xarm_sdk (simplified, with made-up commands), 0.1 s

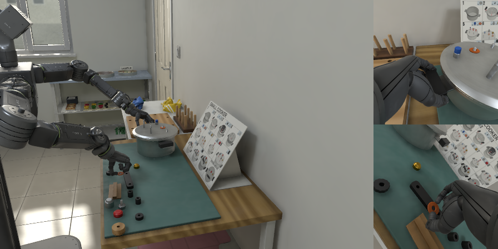R 389 -333 54, 0 0 -100, 99 17 0, 12, tips 14 22 91, 15 55 92, 5 38 54, -8 34 49, -18 34 44. L 610 53 91, 0 -64 -77, -100 -1 1, 61, tips 12 -10 104, 18 -83 105, 3 -84 105, -11 -79 102, -23 -79 90. Base. Camera 184 -1386 624, 40 86 -33, 91 -42 0
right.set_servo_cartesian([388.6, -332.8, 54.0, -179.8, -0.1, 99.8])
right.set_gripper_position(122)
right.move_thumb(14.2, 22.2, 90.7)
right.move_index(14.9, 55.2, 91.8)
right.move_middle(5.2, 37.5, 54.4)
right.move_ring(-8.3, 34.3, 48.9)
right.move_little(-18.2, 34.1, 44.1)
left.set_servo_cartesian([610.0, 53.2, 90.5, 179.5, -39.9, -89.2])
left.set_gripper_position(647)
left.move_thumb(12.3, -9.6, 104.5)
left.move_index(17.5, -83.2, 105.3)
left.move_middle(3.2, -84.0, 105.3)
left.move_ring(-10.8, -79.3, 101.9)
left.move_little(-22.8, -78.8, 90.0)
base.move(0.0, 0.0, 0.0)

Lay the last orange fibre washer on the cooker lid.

right.set_servo_cartesian([437.4, -297.4, 77.4, -180.2, 0.1, 103.3])
right.set_gripper_position(0)
right.move_thumb(14.1, 25.2, 89.2)
right.move_index(15.6, 50.8, 90.2)
right.move_middle(5.2, 37.6, 54.3)
right.move_ring(-8.3, 35.2, 48.0)
right.move_little(-18.0, 34.1, 44.0)
left.set_servo_cartesian([610.0, 53.3, 90.8, 179.6, -40.0, -89.2])
left.set_gripper_position(489)
left.move_thumb(13.3, -17.1, 104.0)
left.move_index(17.5, -76.1, 106.3)
left.move_middle(3.3, -83.6, 105.7)
left.move_ring(-10.5, -77.3, 102.1)
left.move_little(-22.7, -78.9, 89.9)
base.move(0.0, 0.1, 0.0)
